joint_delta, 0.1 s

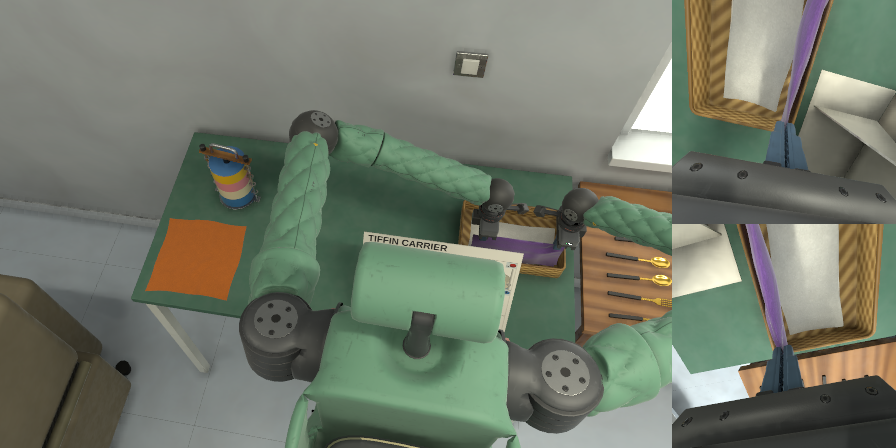R joints 87 62 -117 112 -105 62 -38, 653 -371 151, 0 1 -100, 100 3 0, 2. L joints 83 10 -111 97 79 -69 3, 646 -164 151, 0 0 -100, -100 -4 0, 2. Torso joints 886. Base. Camera -261 14 1672, 49 14 -86, 20 -98 -5

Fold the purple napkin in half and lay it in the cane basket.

R500500500500500500500501 L500500500500500500500503 B500500500
